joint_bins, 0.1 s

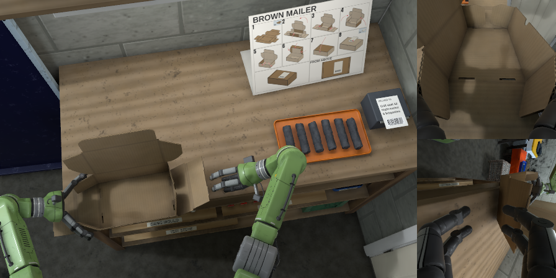R joints 31 21 48 19 110 -149 -54, 543 -276 883, 1 80 -60, -7 60 80, 50, tips 18 -33 147, 18 33 147, -18 33 147, -18 -33 147. L joints 20 8 54 20 105 -128 30, 546 144 849, 3 -88 -47, -100 -3 0, 126, tips 18 100 128, 18 -104 127, -18 -101 129, -18 102 129. Torso joints 673. Base. Camera 180 -190 2204, 37 -5 -93, -15 -99 -1

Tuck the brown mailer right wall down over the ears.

128 128 128 128 128 128 128 101 128 128 128 128 128 128 128 128 128 128 128 128 128 128 128 128 128 128 128 255 128 127 129 128 130 129 128 128 128 128 128 128 128 128 128 128
